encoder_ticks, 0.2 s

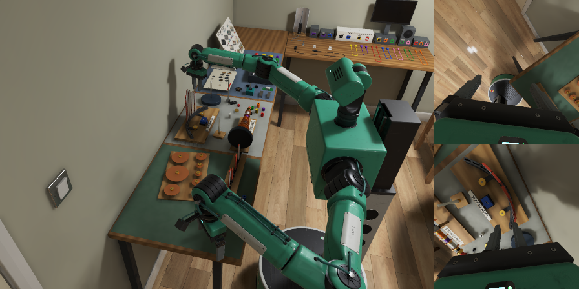R joints 100 52 -94 49 -88 96 -66, 699 -598 210, 1 0 -100, 88 -47 1, 26. L joints 120 74 -101 106 103 -105 66, 499 455 284, 0 0 -100, 55 -84 0, 110. Torso joints 574. Base. Camera 424 1045 1116, 8 -78 -62, -99 -10 1
3182,2642,981,2600,1045,3144,1303,26,3416,2892,895,3250,3218,855,2795,110,574,0,0,2048

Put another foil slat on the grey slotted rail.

3219,2708,993,2779,1054,3187,1401,36,3416,2892,895,3249,3218,856,2794,110,574,0,0,2048
